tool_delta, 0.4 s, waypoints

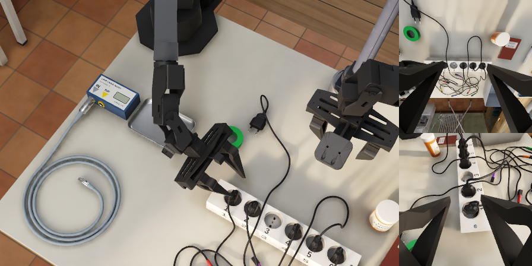R 68 1027 416, 65 65 -40, -55 5 -83, 46. L 251 870 423, 0 100 -5, 84 -3 -54, 66. Camera 1128, 0 89 46, 100 0 0

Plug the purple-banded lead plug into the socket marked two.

R506501446499500500500 L500500500500500500500
